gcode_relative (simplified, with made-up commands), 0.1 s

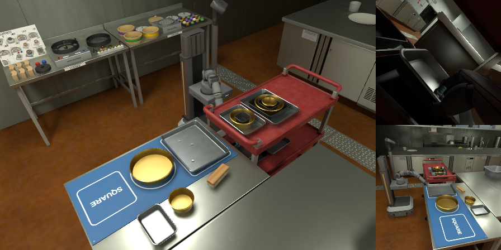R 677 -215 582, 38 0 -93, 93 0 38, 0, tips 14 24 106, 17 36 97, 4 36 94. Base. Camera 1598 -1257 1990, -63 41 -66, 58 81 -5

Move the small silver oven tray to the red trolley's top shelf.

G91 G1 X0.4 Y6.2 Z5.9 A0.0 B-0.9 C0.1 S0.0
